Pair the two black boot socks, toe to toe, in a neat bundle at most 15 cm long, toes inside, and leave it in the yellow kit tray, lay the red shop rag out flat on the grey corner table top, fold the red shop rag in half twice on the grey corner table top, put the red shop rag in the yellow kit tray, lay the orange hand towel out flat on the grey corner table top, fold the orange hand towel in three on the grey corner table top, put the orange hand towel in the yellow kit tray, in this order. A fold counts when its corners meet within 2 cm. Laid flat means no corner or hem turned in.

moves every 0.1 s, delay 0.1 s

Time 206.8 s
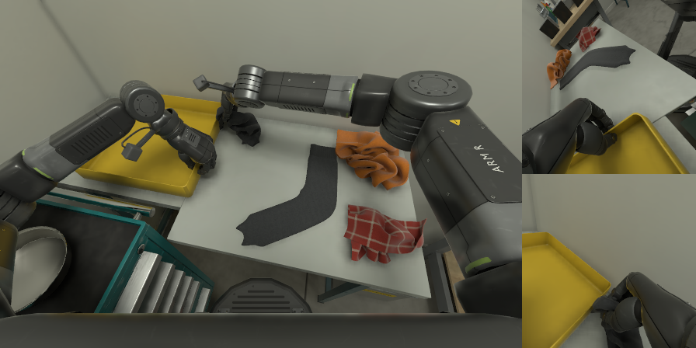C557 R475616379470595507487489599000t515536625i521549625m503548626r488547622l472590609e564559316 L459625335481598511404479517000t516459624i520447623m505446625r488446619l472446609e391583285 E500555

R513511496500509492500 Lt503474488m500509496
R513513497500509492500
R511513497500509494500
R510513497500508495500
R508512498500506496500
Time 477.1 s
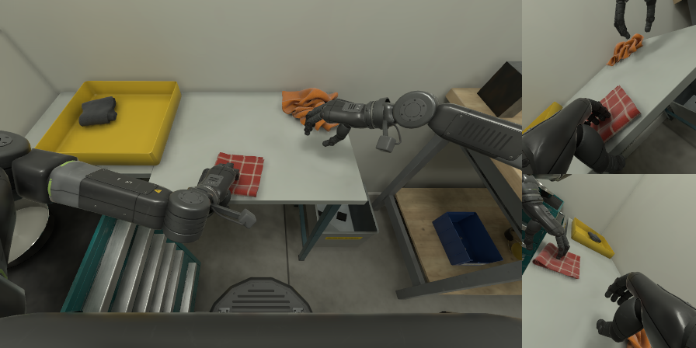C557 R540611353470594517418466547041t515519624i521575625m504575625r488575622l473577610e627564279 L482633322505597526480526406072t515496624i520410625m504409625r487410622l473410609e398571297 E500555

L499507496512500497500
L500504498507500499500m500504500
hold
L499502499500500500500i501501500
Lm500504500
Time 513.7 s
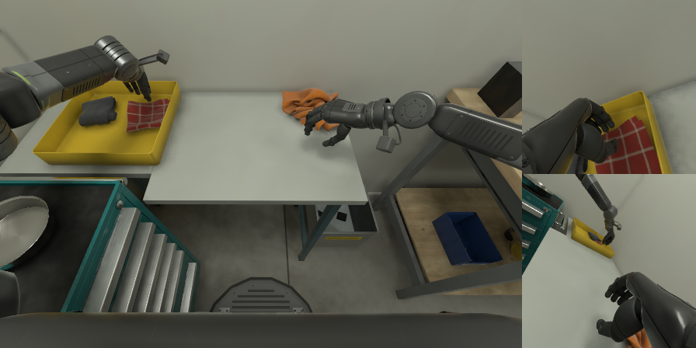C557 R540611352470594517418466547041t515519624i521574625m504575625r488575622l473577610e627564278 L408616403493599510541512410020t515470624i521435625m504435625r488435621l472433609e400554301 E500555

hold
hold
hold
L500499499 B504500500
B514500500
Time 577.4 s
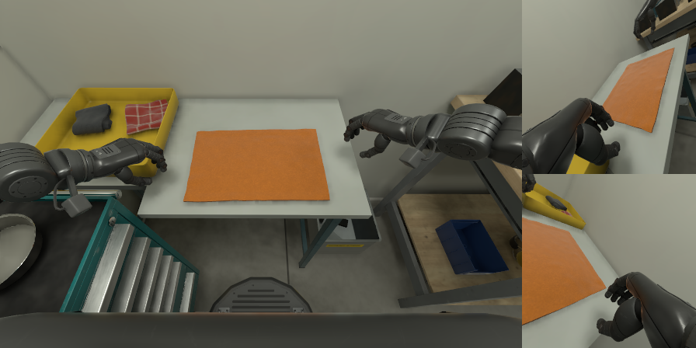C557 R563608342485597521445474579040t515520625i521574626m504574625r487574622l472577609e636545261 L438612322517597520438526426028t515475624i521432625m504431625r487431621l472430609e365554238 E500555

hold
hold
R494502499 L505501510t500502500i500498500m500498500r500498500l500497500
R487504497e499506507 L512503522500499500500t500506500i500494500m500494500r500494500l500493500
R477508496500500499500 L520505537500498500500
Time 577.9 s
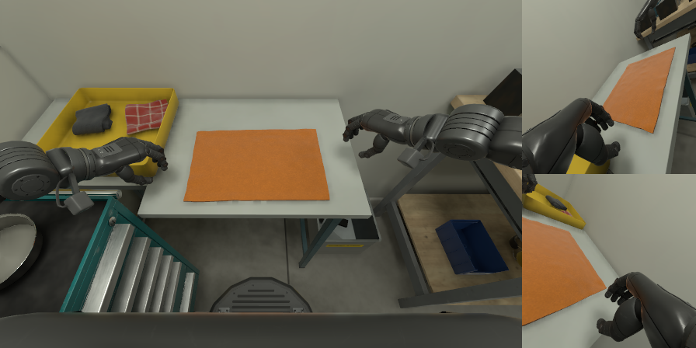C557 R561609343485597521445474579040t515520625i521574626m504574625r487574622l472577609e636545262 L439612325517596520438526426030t515476624i521431626m504430625r487430621l472428609e365553240 E500555

R471511495 L525506547
R467512495 L528507554500497500500
R466512494 L528507555500497500500
R467511493 L528507554500496500500
R467511492499500500500 L528506553
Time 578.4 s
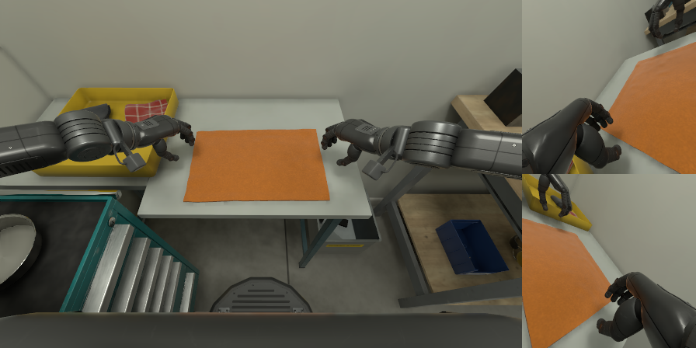C557 R547614339486597521445475579040t515520625i521574626m504574625r487575622l472577609e632549270 L451616347516597520441525423040t515481624i521426626m504425625r487425621l472423609e372551267 E500555

R468512492 L527508551500497501500
R471514493 L524510546501497501500
R480520494 L517516533
R489524496 L509522518
R496524498 L503523506
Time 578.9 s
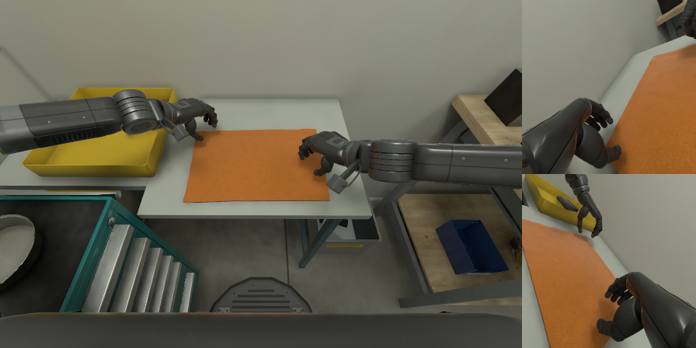C557 R534623336486597520445476580040t515520625i521574626m504574625r487575622l472577609e625557281 L462623368514597520444525421040t515481624i521426626m504425625r487425621l472423609e387556289 E500555

R498518498 L501518502
R498511497500499500500 L501511504501500499500
R495506493500498500500 L503505509502501498500
R492503488500496500500t501499500 L508502518504503497500
R487502483500495500500e497500504 L513501526505505496500
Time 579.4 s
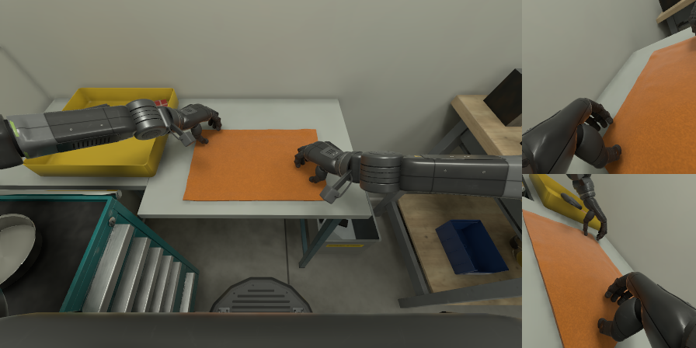C557 R533628335486597520443476579038t513522624i521574626m504574625r487575622l472577609e624561283 L463628372516596522444527422040t515480624i521426626m504425625r487425621l472423609e389560292 E500555

R484502481500495500500t503496501e495502506 L516501531506505495500
R481502481500495500500 L519501532506506495500
R479502481500494500500t503495501 L521502531507506495500
R477502482499493500500t503494501 L522501530507506496500
R475502483499494500500 L524501528506505496500t500502501
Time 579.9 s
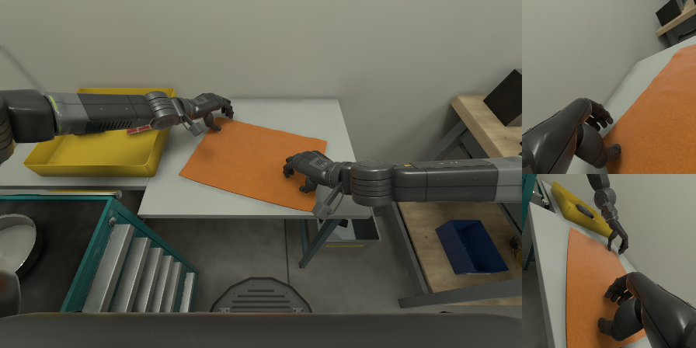C557 R525628327485597519436476573038t514522624i521574626m504574625r487575622l472577609e622562286 L472628386526592529439539431038t515479624i521426626m504425625r487425621l472423609e401554302 E500555

R472502484500494500500t504494500 L526500527505506496500t500503501
R470502485500494500500t504494500 L529501524504506496500t500504501e539509517
R468502487500493501500 L531501521503506497500e537514514
R466502488500493501500t504496501 L533502517502506498500e535517511
R466503489500493500500 L534502515501507499500t500504501e538517510
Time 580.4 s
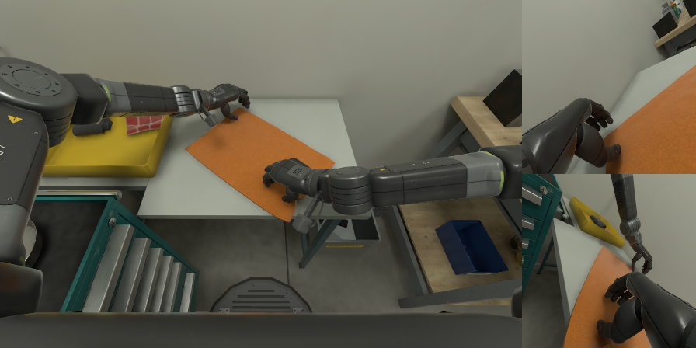C557 R509629320482597517428476566042t515517624i521574626m504574625r487575622l472577609e612566295 L487627398534589531435547440039t515480624i521426626m504425625r487425621l472423609e423555313 E500555

R465503491500494500500 L536502511501507500500t500504500e537517508
R464503494500494500500t504498501 L538502508500506500500e536517505
R463503496500493501500t504499501 L539502503500506500500t500504500e533517503
R462503498500493501500 L538502500500506499500e530517501
R462503500500493501500 L538502495501507499500t501504501e527516500
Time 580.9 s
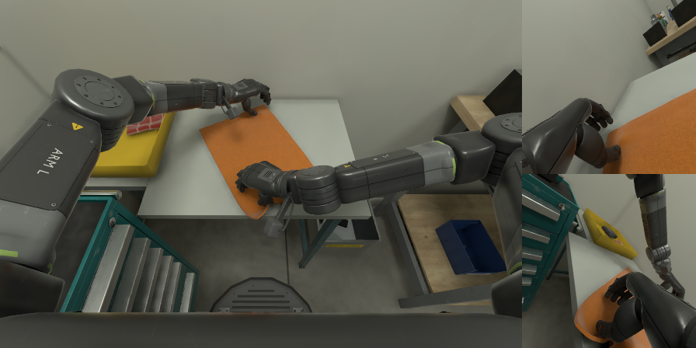C557 R494628318481597515422476558042t515517625i521574626m504574625r487575622l472577609e600567304 L503627402537589528429546447040t514481624i521426626m504425625r487425621l472423609e437560315 E500555

R463503502500494500500t503500500 L537502493501507500500e524515498
R465503505500494500500 L536502489501507500500t502504501e521513499
R468503507501494501500t502501500 L533502488500506500500e518511498
R476501506501495501500t502501500 L526501489500504499500t503504500e512505498
R485497503t501501500 L517497492500503499500t503504500
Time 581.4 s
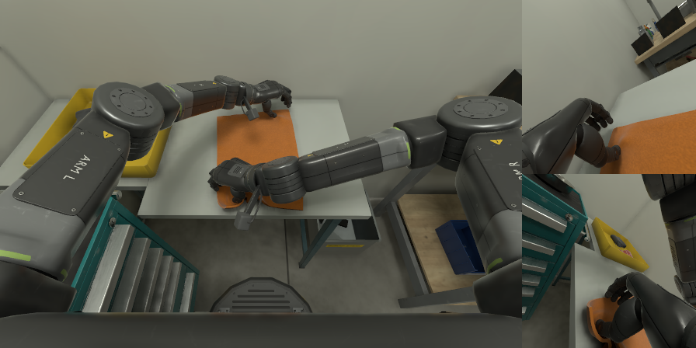C557 R478628319480597512417476550042t517518625i521574626m504574625r487575622l472577609e585566311 L520627398540589524424546455040t514481625i521426626m504425625r487425621l472423609e448565315 E500555

R493487501t501501500 L507487494
R501477501t500501500e502481502 L498477495500500500500
R512475501500501500500t499501500 L483473490500497500500t501500500
R523480501500503500500t498501500 L469478482499495501500t499498500
R532487502500504500500 L457484474499494502500t499497500
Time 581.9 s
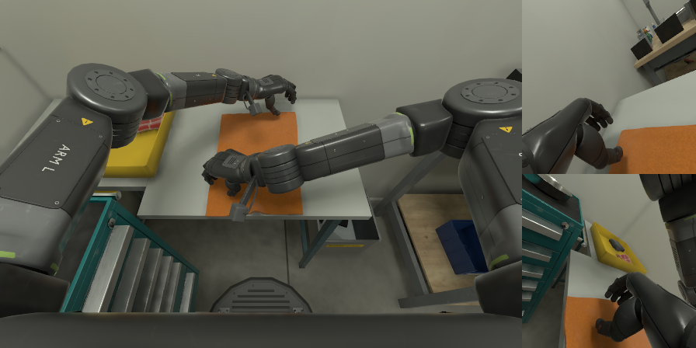C557 R478621320480597512417476550040t517519624i521574626m504574625r487575622l472577609e583560312 L519620394540589524424546454043t516484625i521426626m504425625r487425621l472423609e443558315 E500555

R538490503500505500500 L451488470498493502500
R540492504500505500500e539490482 L448490468498493502500
R541492504500505500500e537489480 L448491469498493502500
R540492504500505500500e535487479 L448491469498493503500
R541493504500505500500 L448493469497493503500
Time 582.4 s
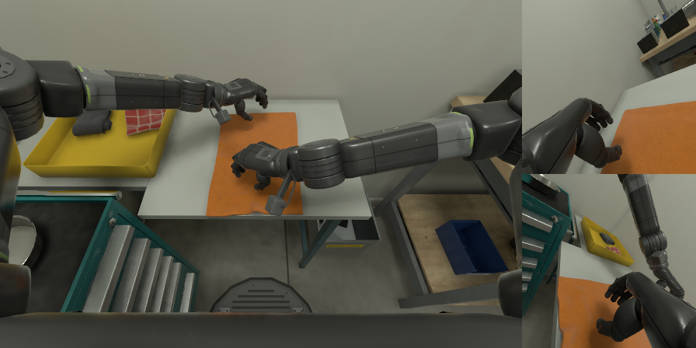C557 R497617322480597514421476556040t515520624i521574626m504574625r487575622l472577609e600556305 L496615381534590526429543444041t516481625i521426626m504425625r487425621l472423609e414547309 E500555

R540492504500505500500 L448492469497492503500
R542493505500506500500 L449492468497492503500
R544493507500508500500 L452494464497491503500
R547494509500511500500 L456496459497490502500
R550495512501514500500e530495464 L460499454497488502500
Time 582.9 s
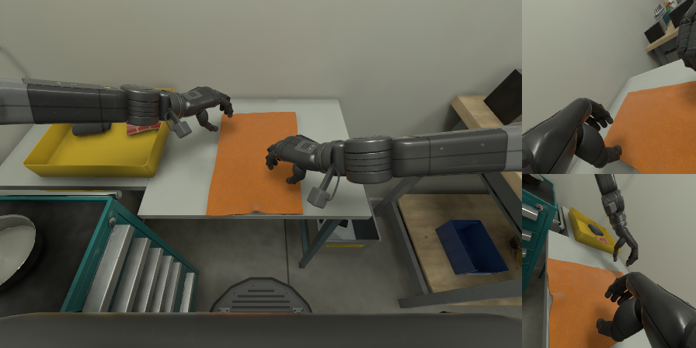C557 R519613326482597517429475566040t515520624i521574626m504574625r487575622l472577609e620552289 L470611363525593527437537432041t516481625i521426626m504425625r487425621l472423609e389539290 E500555

R552495514501516500500 L462499452497487502500
R553495514501516501500 L463500450497486503500e464510451
R551495514501516501500 L465501452496486502500e465518447
R544496512501514501500 L470501459497489502500e473521452
R533497509501510500500 L477501469497492502500e482516463
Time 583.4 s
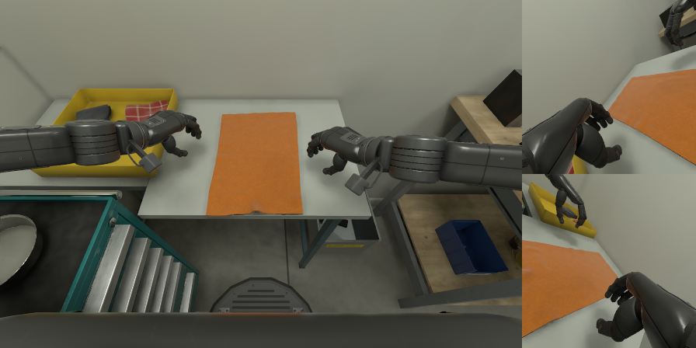C557 R541612333485596522446473580040t515520624i521574626m504574625r487575622l472577609e631551274 L454611344518594528451533419041t516481625i521426626m504425625r487425621l472423609e374543272 E500555

R518499505501506500500 L487501483
L495501494499498501500
L500501500
hold
hold
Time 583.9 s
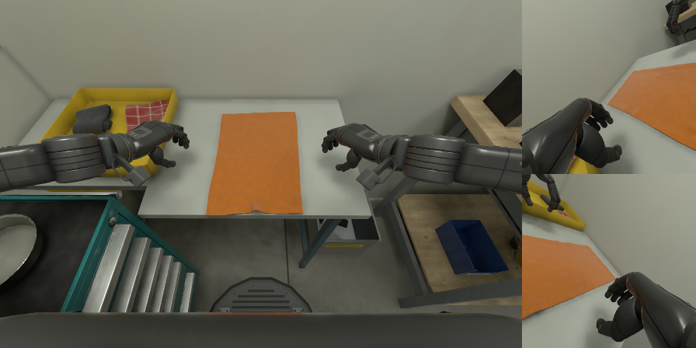C557 R547611335486596524452472583040t515520624i521574626m504574625r487575622l472577609e634551268 L449611337514595528455531416041t516481625i521426626m504425625r487425621l472423609e370547262 E500555

hold
hold
R500499499
hold
hold
R500499500
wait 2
B496501500
B486504499
B475506499
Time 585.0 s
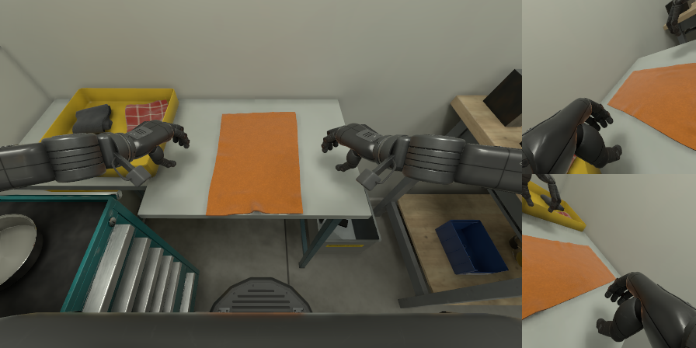C557 R547611335486596524452472583040t515520624i521574626m504574625r487575622l472577609e633551266 L449611337514595527455531416041t516481625i521426626m504425625r487425621l472423609e369547260 E500555

B472507499
B480505499
hold
L501503507
hold
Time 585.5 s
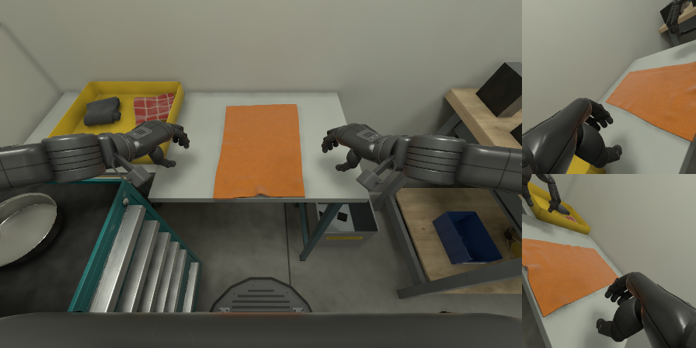C556 R548610336486596525452471583040t515520624i521574626m504574625r487575622l472577609e634551271 L450610339515595528455532416041t516481625i521426626m504425625r487425621l472423609e371548265 E500555

hold
hold
hold
hold
hold
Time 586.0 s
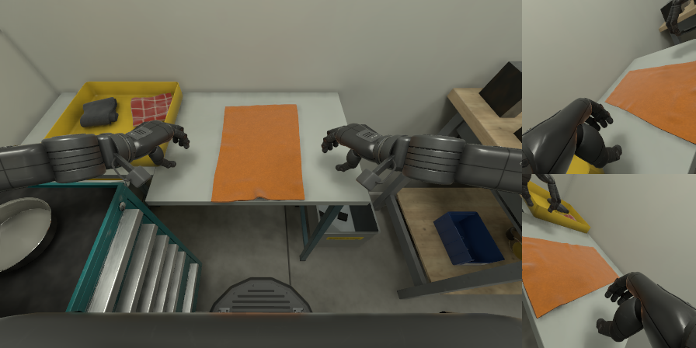C557 R547611335486596524452472583040t515520624i521574626m504574625r487575622l472577609e634551268 L449611337514595527455531416041t516481625i521426626m504425625r487425621l472423609e370547262 E500555

hold
R495502498501501501500t500497500i500502500m500502500r500503499l500503500 L505502498500499500500t499503500i500497500m500497500r500497500l501497500
R488505493502503501500t500493500i500507500m500507500r500507499l500507500 L512504492501498499500r500496500
R478511485503505501500m500506500l500505500 L522509484502497499500i500497500
R470515481504506502500r500504500l500504500 L530512478503495499500l500499500
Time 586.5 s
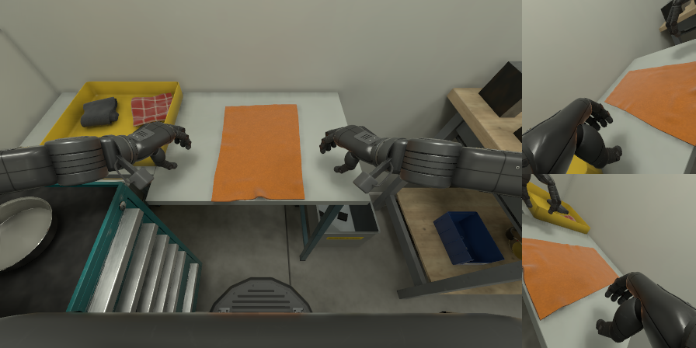C557 R545612334486596525454471584045t515517624i521577626m504577626r487577621l472580609e633553269 L451612336514595528456531416045t515483625i521424626m504423625r487423621l473421609e370548263 E500555

R463518478506507503500 L536515475504494499500t500501500
R462518477506508503500e472535538 L538516474505493498500
R466519478506508503500e470537535 L537517475505494498500e524528539
R473521480505506502500 L533518476504495498500e527530537
R483522484503504501500 L524520479503496498500e523528527
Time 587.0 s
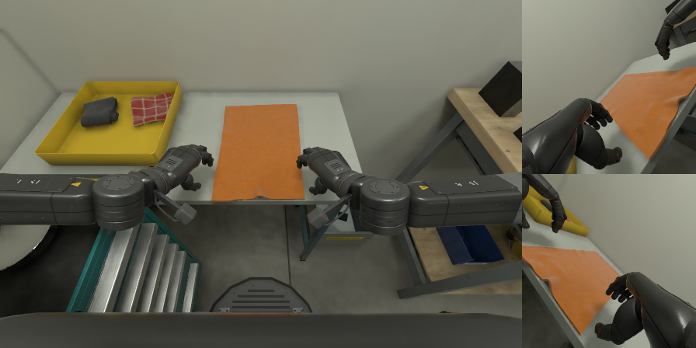C557 R530620324486593535465462586053t515513624i521581626m504581626r487581621l472584609e623566284 L467619326514593535465538414047t515484625i521422626m504422625r487422621l473420609e377559277 E500555

R492521488 L515521483
R498515493 L507518489
R499509496 L502513493
L500507497
R500501499
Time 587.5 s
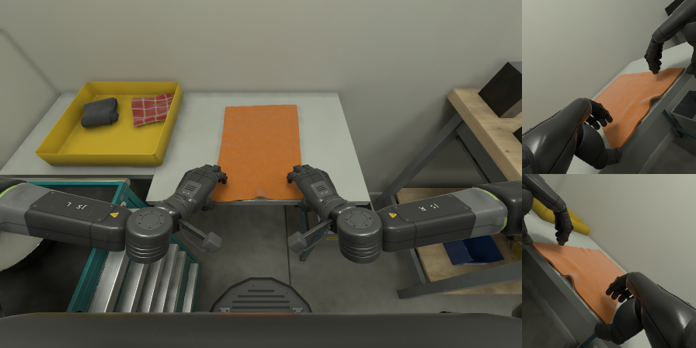C557 R525629320486592538469460586053t515513624i521581626m504581626r487581621l472584609e617577287 L474628319514591538469541414047t515484625i521422626m504422625r487422621l473420609e384569284 E500555

L500500500
hold
hold
R500502500 L500502500
R500505500 L500505500
R500509500 L500510500
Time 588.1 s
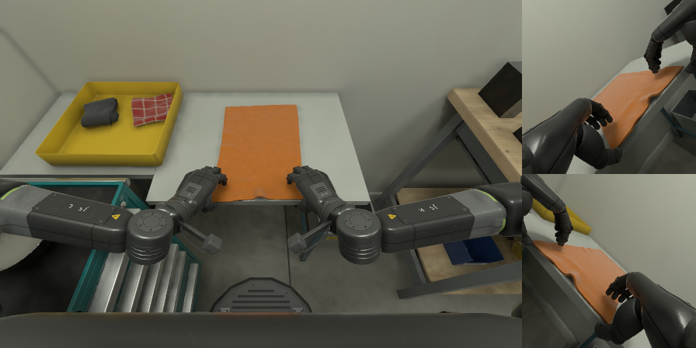C557 R525630319486592538468460586053t515513624i521581626m504581626r487581621l472584609e617577287 L474629319514591538469541414047t515484625i521422626m504422625r487422621l473420609e384570284 E500555

R500511499 L500512500
R500511499 L500511500
R500508500 L500508499
R500504500
hold
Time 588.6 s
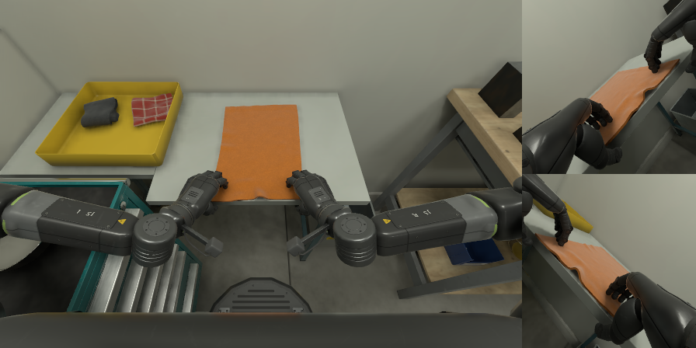C557 R525634319486591538468459586053t515513624i521581626m504581625r487581621l472584609e617580286 L474634319514591538469541414047t515484625i521422625m504422625r487422621l473420609e385573284 E500555

hold
Ri500499500 Lm500500501
hold
Rt500506500i500495500m500495500r500495500l500495500 Lt500495500i500505500m500505500r500505500l500505500
R500501499t500505500 L501501500
R499500499t500505500i500495500r500495500l500495500 L501500499t500495500i500505500m500505500r500505500l500505500
R499500498t500504500i500495500m500495500r500495500l500495500 L501500498t500495500i500506500m500505500r500505500l500505500
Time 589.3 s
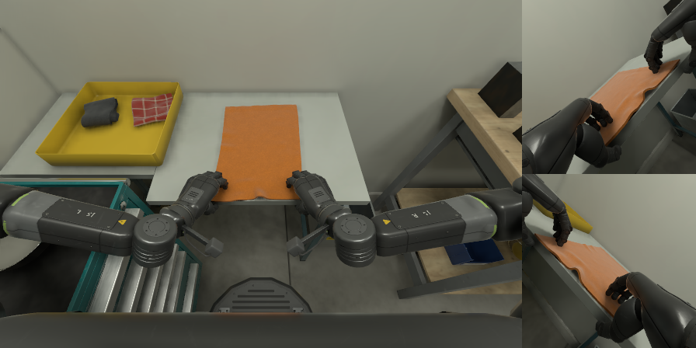C557 R525634319486591539469459586048t515517625i521579626m504580625r487577621l472579609e617580286 L474634319514591539469541414041t515480625i521424626m504424625r487426621l473424609e385573284 E500555

R499500497t499504500i500495500m500495500r500495500l500495500 L501500498t500496500i500506500m500505500r500505500l500505500
R499500497t499504500i500494500m500495500r500495500l500495500 L501500498t500496500i500506500m500506500r500505500l500505500
R499500497t500504500i500494500m500494500r500495500l500495500 L501500498t500495500i500507500m500506500r500505500l500505500
R499500498t500504500i500494500r500495500l500495500 L500499497t500495500i500507500m500506500r500505500l500505500
R499499497t500504500i500493500m501494500r500495500l500495500 L500498497t500495499i500508499m500506499r500505500l500505500e501497503
